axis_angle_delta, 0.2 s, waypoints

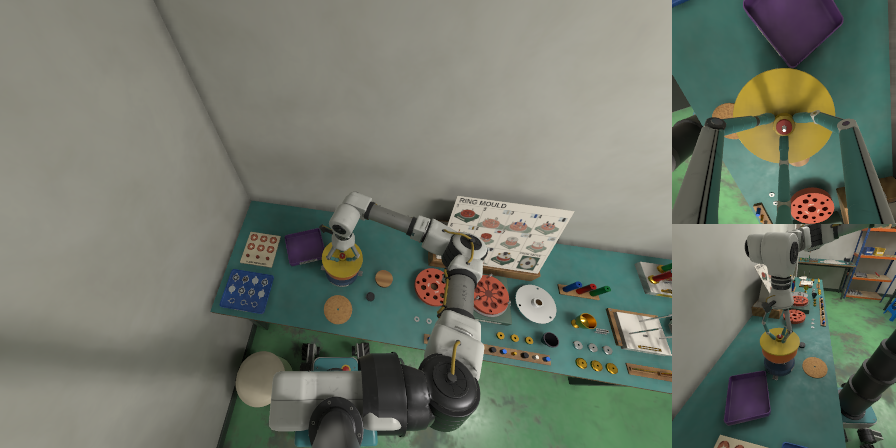R 478 -32 168, 0 0 -100, 54 -84 0, 33, tips 0 -23 199, 19 11 200, -19 11 199. Base. Camera 43 -7 1225, 48 0 -88, -1 -100 0

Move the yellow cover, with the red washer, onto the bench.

position: 0.0 0.0 0.0; gripper: 3.0; thumb: 0.0 0.0 0.0; index: 0.0 -0.1 0.0; middle: 0.2 -0.1 0.0
base: 0.0 0.0 0.0
